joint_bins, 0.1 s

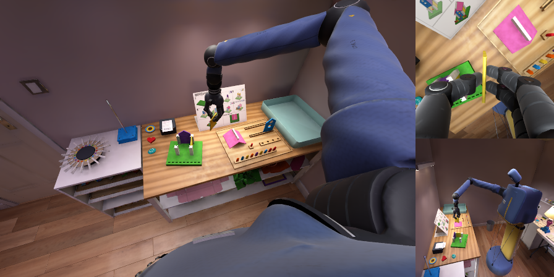R joints 103 45 -119 101 -70 5 -74, 767 -332 274, -1 -2 -100, -78 -63 2, 1, tips 0 -13 176, 15 9 178, -15 11 177. Torso joints 861. Base. Head -22 50. Camera 129 -36 912, 59 -24 -77, -37 -93 0

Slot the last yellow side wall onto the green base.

126 119 130 126 128 130 122 0 128 128 128 128 128 128 128 128 128 128 128 128 128 128 128
